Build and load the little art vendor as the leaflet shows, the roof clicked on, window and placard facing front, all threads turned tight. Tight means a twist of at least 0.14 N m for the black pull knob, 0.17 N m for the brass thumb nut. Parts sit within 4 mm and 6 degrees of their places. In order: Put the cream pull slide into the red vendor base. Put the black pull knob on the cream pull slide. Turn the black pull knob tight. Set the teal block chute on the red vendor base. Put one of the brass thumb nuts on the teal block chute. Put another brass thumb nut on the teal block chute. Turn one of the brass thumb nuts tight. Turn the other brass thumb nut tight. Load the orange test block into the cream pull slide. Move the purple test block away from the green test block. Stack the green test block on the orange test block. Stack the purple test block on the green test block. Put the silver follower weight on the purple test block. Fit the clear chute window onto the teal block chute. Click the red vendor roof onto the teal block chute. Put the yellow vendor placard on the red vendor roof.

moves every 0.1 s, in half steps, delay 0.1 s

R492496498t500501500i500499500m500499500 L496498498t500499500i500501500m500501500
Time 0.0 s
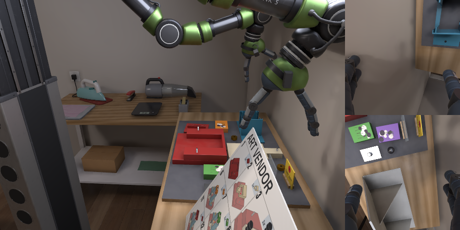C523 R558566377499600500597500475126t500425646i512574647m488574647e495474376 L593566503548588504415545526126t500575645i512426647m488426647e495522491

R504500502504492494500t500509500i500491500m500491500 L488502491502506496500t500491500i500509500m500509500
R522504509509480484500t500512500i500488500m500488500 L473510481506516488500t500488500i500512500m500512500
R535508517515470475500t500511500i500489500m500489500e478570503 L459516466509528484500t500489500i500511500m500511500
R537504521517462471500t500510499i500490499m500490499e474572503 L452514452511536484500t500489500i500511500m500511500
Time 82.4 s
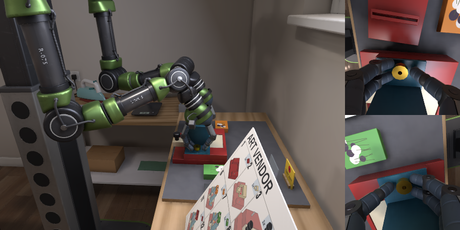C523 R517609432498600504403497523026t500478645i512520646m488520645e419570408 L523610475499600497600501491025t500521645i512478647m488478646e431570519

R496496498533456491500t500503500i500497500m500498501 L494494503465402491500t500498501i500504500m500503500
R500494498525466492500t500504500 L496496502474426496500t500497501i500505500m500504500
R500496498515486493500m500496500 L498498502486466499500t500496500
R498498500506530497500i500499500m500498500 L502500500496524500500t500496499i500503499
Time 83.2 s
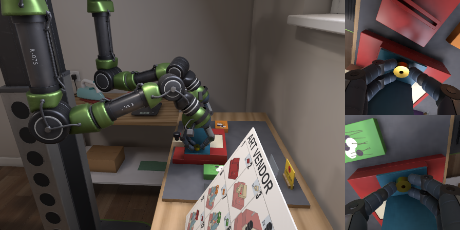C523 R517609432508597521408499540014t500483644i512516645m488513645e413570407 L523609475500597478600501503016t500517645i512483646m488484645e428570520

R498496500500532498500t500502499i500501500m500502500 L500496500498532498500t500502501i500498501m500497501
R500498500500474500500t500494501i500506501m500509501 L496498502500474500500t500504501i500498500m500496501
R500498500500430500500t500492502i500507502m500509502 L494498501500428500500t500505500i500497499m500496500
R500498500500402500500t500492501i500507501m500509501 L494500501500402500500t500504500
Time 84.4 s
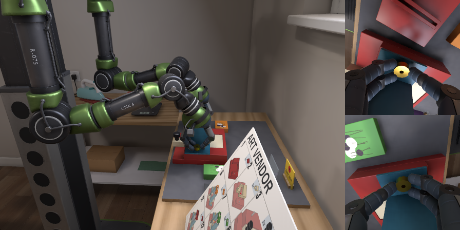C523 R517609432506597521405499532016t500483644i512517646m488514645e413570407 L523609475501597477599501511016t500517644i512483646m488485645e427570520

R496498500498534498500t500498501i500503501m500504501 L500496500498532498500t500502501i500498500m500497501
R498498500498474500500t500497501i500504501m500505501 L498496502498474500500t500504501i500498500m500496501
R500498500500430502500t500496500i500505500m500506500 L496498502500428500500t500504500i500498500m500496500
R502500500500400500500m500504500 L494500501500402500500t500503500
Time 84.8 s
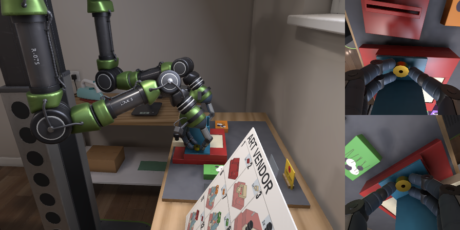C523 R517609432513597518417500556020t500481645i512519647m488517646e414570407 L523609474496597478599501484020t500518645i512481646m488483646e428570519

R504498500500398498500t500499500i500499500m500501501 L494500499500396498500t500498501i500503501m500501501
R502498498500424498500t500507498i500493498m500494499 L498498500500424498500t500494499i500504500m500504500
R502498498500464498500t500502501i500497500m500498501 L500498500500464498500t500484494i500511496m500512496
R498498500500522500500t500505499i500495499m500496499 L502498500500524500500t500476488i500518492m500518492
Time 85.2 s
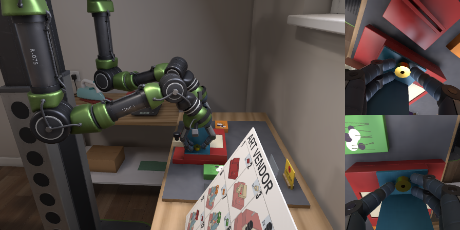C523 R517609432501598522400500504023t500480645i512520646m488520646e415570408 L523609475508597479592500538020t500519645i512482647m488482646e427570521

R494498499500572500500t500513495i500489497m500490497 L500498500500572500500t500483492i500513494m500512495
R492498501500604500500t500520491i500484494m500484494 L500496500500602500500t500491496i500508497m500505498
R494498501500608498500t500513494i500490496m500490496 L500496500498606498500t500493497i500506498m500504499
R496498502500578498500t500504499i500498500m500499500 L500496500498576498500t500497499i500502500m500501500
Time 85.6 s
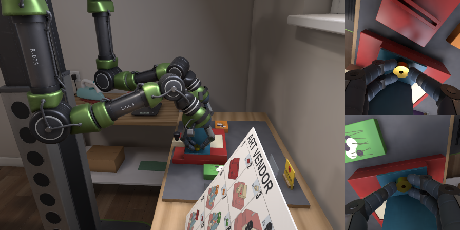C523 R517609432506598521405499532015t500484644i512515646m488515645e414570407 L523609475501597478599501511014t500516644i512484645m488486644e427570520

R498496500500532498500t500498501i500503501m500504501 L500496500498534498500t500500499i500499500m500499500
R498498500500474500500t500497501i500504501m500506501 L498496502500474498500t500501500i500498500m500498500
R500498500498428500500t500496500i500505500m500506500 L496498502500430500500t500502500i500498500m500498500
R500500500500402500500i500504500 L494498501500402498500
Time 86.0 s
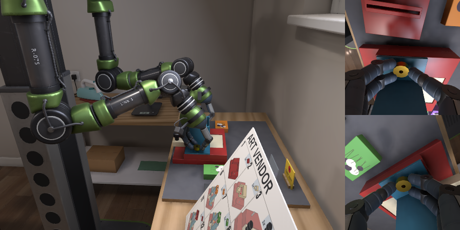C523 R517609432512597519417500556019t500481645i512518646m488517646e414570407 L523609474496597478599501484018t500517644i512481646m488484645e428570519

R502498500500398498500t500499500i500501500m500501500 L496498500500398498500t500504502i500502501m500497502
R504498500500426498500t500507498i500494499m500494499 L498498500500424498500t500493498i500506498m500504499
R502498500500464498500t500517494i500485496m500486496 L500498500500462498500t500481493i500514495m500513496
R498498500500522498500t500500501i500499500m500500501 L500498500500522500500t500472486i500520491m500522491
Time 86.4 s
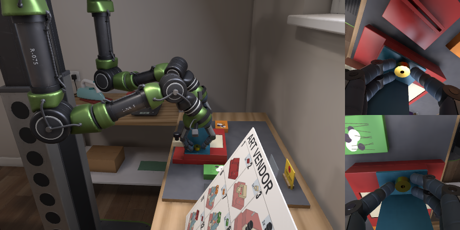C523 R517609432501598522400500504023t500480645i512520646m488520646e415570408 L523609475508597479593500538021t500520645i512482646m488482646e427570521

R494498499500570500500t500506498i500493498m500497499 L500498500500572500500t500481491i500515494m500514494
R492498501500602500500t500511495i500489496m500493497 L500498500500604500500t500482492i500515495m500513495
R494498501500608498500t500510496i500492497m500493498 L500498498498608498500t500486494i500511496m500510496
R496498502500578498500t500503499i500498499m500499500 L500496500498576498500t500495498i500504499m500504499
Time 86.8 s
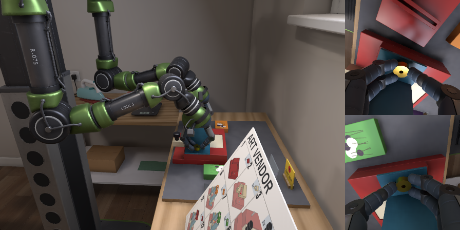C523 R517609432506598521405499531016t500483644i512516646m488515645e413570407 L523609475501597478599501511013t500516643i512485645m488486645e427570520

R498498500498534498500t500499500i500503500m500503501 L500496500498532498500t500501500i500499500m500499500
R498498500500474500500t500497501i500504501m500505501 L498498502500474498500t500502500i500498500m500498500
R500500502500430500500t500496500i500504500m500505500 L496498502500430500500t500502500i500498500m500498500
R500500500500402500500m500504500 L494498501500402500500
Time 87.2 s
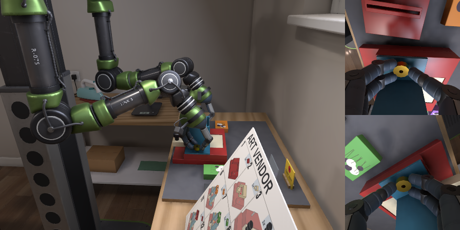C523 R517609432513597518417500556019t500482644i512519646m488517645e414570407 L523609474496597478599500484017t500518644i512483645m488484645e428570519

R502498500500398498500t500498501i500497501m500499501 L496498500500396498500i500501500m500501500
R504498498500424498500t500506499i500495499m500496500 L498498500500422498500t500488496i500509497m500509497
R502498500500464498500t500516495i500488497m500488497 L500498500500464498500t500477491i500517494m500517494
R498498500500522500500t500525488i500481492m500481492 L500498500500524500500t500477490i500517494m500518493
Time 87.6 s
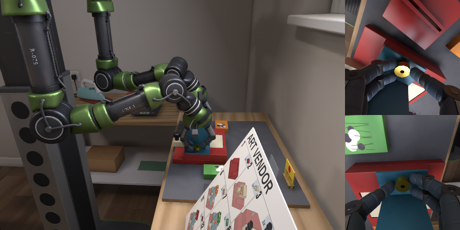C523 R517609432500597522400500501020t500481644i512518646m488517646e415570408 L523609475509597479591500541016t500518643i512484645m488485645e428570521

R494498501500572500500t500521490 L500498500500572500500t500484494i500512496m500512496
R492498501500604500500t500515494i500485495m500488496 L500498500500602500500t500486494m500510496
R494496501500608498500t500511496i500488496m500492498 L500498500498608498500t500484494i500514496m500511496
R496496500498580498500t500513495i500487496m500491497 L502498500498578498500t500483493i500515495m500512495
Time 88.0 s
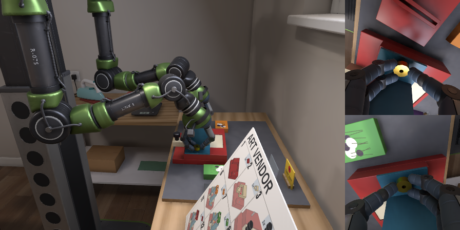C523 R517609432506597521405499532014t500484643i512517646m488514645e414570407 L523609474501598478599501511015t500517643i512484645m488487645e427570520

Rt500515494 L502498502498542498500t500481492i500516494m500514495
Rt500514495i500488496 Lt500483493m500513495
Rt500508497i500492497m500496498 Lt500484493i500515494
Rt500507498i500493498m500497499 Lt500485494i500514495m500512495
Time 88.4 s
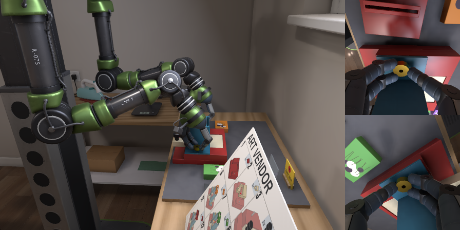C523 R517609432514598517422500562015t500484644i512517646m488514645e414570407 L523609474494597478597501477014t500516643i512484645m488486645e429570519

Rt500505498i500495498m500498499 Lt500489496i500510497m500509497
R498498502500498500500t500502500i500498500m500498500 L500498502500498498500t500496499i500504499m500503499
R498498502500490500500t500499500i500501500m500500499 L498500502500490498500t500501500i500499500m500499500
R498498500500460500500t500498500i500502500m500501500 L498500502500460500500t500502500i500498500m500498500
R498498500500426500500t500497500i500503500m500503500 L496500504500426500500t500503500i500497500m500498500
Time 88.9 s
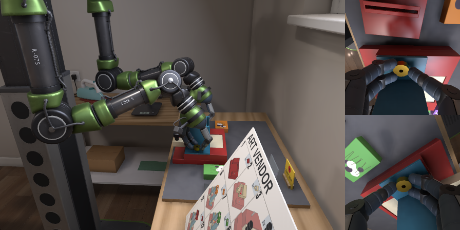C523 R517609432513598518420500559018t500482645i512519647m488516646e414570407 L523609474495597478598500480018t500518644i512482646m488484646e428570519

R500498498500402500500m500503500 L494500503500400500500
R502498498502398498500t500498501i500501500m500502501 L494498501500398498500t500499502i500502501m500499501
R502498498502424498500t500508498i500492498m500494499 L498496500500424498500t500493498i500507498m500506498
R500498498500464498500t500519492i500483494m500485495 L500498500500464498500t500482493i500515495m500515495
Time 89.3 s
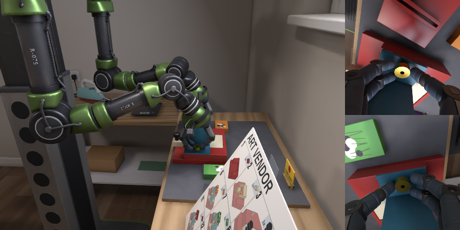C523 R517609432501598522400499509023t500479645i512521647m488518646e415570408 L523609475507597478594501533021t500520645i512481646m488483646e427570521

R498498500500522498500t500527486i500477491m500479491 L500498500500522500500t500476487i500519492m500520491
R494498499500572500500t500519491i500485494m500484494 L500498502500572500500t500481491i500515494m500516494
R492498501500602500500 L500496500500602500500t500482492i500516494
R492498501498608498500t500513495i500489496m500489496 L502496500498608498500t500487495i500511496m500511496
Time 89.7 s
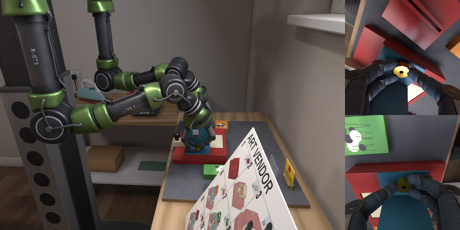C523 R517609432504597522403499524015t500484643i512516645m488515645e413570407 L523609475503597478598501519014t500516643i512484645m488486645e427570520

R494498499498576498500t500505499i500496499m500497499 L502496500498576496500t500496499i500504499m500504499
R496498500498534498500t500500499i500501500m500501500 L500496502498534496500t500501500i500499500m500499500
R498498500500474500500t500499499i500502500m500503500 L498498502500474498500t500502500i500498500m500498500
R500498500500428500500t500498499i500503500m500503500 L496498502500430500500t500502500i500498500m500498500
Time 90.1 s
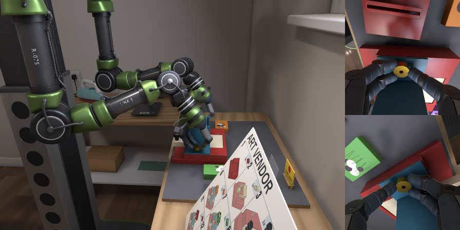C523 R516609432514597518420500560017t500482644i512517646m488516646e414570406 L523609475495597478598500479017t500517644i512483646m488485646e428570519

R502498500500400500500 L494498501500400500500t500501499m500498499
R504498500500398498500t500496502i500499501m500500501 L494498501500396498500t500503502i500501501m500499501
R504498500500426498500t500506499i500494499m500494499 L498498500500424498500t500493498i500506498m500507498
R502498500500464498500t500517494i500485495m500485495 L500498500500464498500t500482493i500514495m500516495
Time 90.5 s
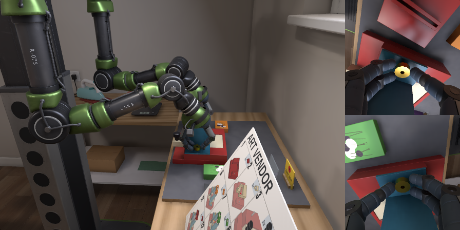C523 R517609432503598522401499516022t500480644i512519646m488518646e414570407 L522609475505597478596501527022t500521644i512481646m488483646e427570521

R498498500500522498500t500527487i500479491m500479491 L502498500500524500500t500473487i500520492m500522491
R494498499500572500500t500522489i500481492 L502498500500572500500t500481492i500513495m500516493
R492498499500604500500t500520491 L502498500498602500500t500484493m500515494
R494496499500608498500t500515494i500488496m500486495 L502496498498606498500t500488496i500509497m500511496
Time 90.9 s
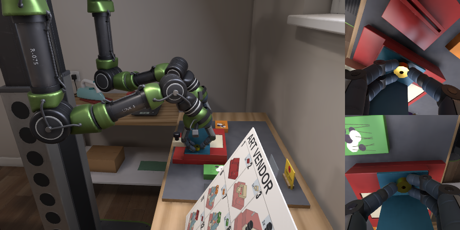C523 R517609432503598522401500516014t500484643i512514645m488515645e414570407 L523609475505598478596501527013t500516643i512486644m488486645e427570521

R496496500500576498500t500505498i500496499m500496499 L502496498498576498500t500496499i500503499m500504499
R498496500500532498500t500500499i500501500m500501500 L500496500498532498500t500501500i500499500m500499500
R500498500500474500500t500498500i500503500m500502500 L498498500500474498500t500502500i500498500m500498500
R500498500500428500500m500502500 L496500502500428500500t500503500i500498500m500498500
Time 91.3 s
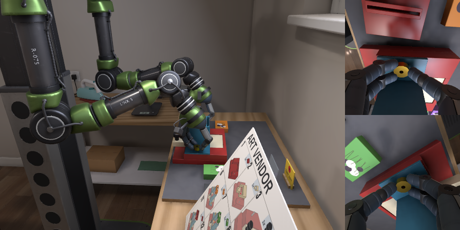C523 R516609432513597518419500559018t500482643i512515646m488517646e414570407 L523609475495597477598500480017t500518644i512484645m488484646e428570519

R502498500500400500500 L494500501500402500500
R502498500500398498500t500496502i500502501 L494498499500396498500t500500501i500500501m500502500
R504498500500424498500t500507499i500494499m500493498 L498498500500424498500t500488497i500509498m500511497
R502498500500464498500t500518493i500485495m500484494 L500498500500464498500t500478491i500517494m500519493
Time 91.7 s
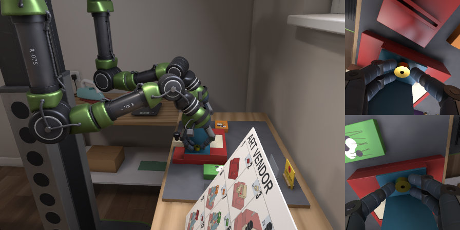C523 R517609432503597522401499516021t500480644i512518646m488518646e414570407 L523609475505597478596501527021t500520644i512483645m488483646e427570521

R498498500500522498500t500526487i500479491m500478491 L500498500500522500500
R494498499500572500500t500520490i500482492m500481492 L500498500500572500500t500483493i500513495m500515494
R492498499500604500500t500518492i500483493m500482493 L502498500500602500500t500489496i500509497m500511496
R494498499500608498500t500513495i500488496m500487496 L502498500500608498500t500492497i500506498m500507497
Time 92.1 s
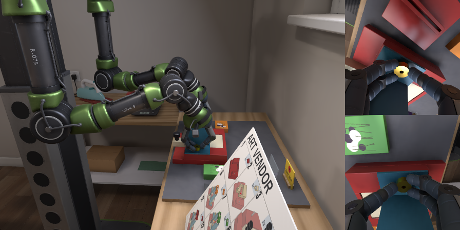C523 R517609432503597522401499516013t500484643i512514645m488514645e414570407 L523609475505597478596501527014t500517643i512486645m488486646e427570521

R496496500498578498500t500505498i500496499m500496499 L502498500498576498500t500497499i500502499m500503499
R498498500498534498500t500500499i500501500m500501500 L500498500498532498500t500501500i500499500m500499500
R500498500498474500500t500499500i500503500m500502500 L498498502500474498500t500502500i500498500m500499500
R500498500500428500500t500498500i500503500m500503500 L496498502500428500500t500503500i500497500m500498500
